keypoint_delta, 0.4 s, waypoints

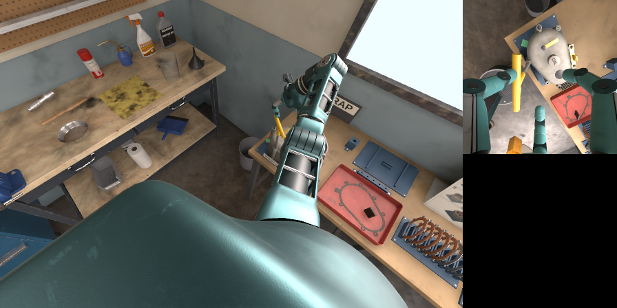R 234 568 520, 9 99 9, 97 -7 -24, 78, tips 0 -48 153, 41 24 152, -41 23 152. Base. Camera 889, 0 86 52, 100 0 0

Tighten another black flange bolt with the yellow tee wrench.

R481516496507500506493502490t500500500i500499500m499500500 B500500500
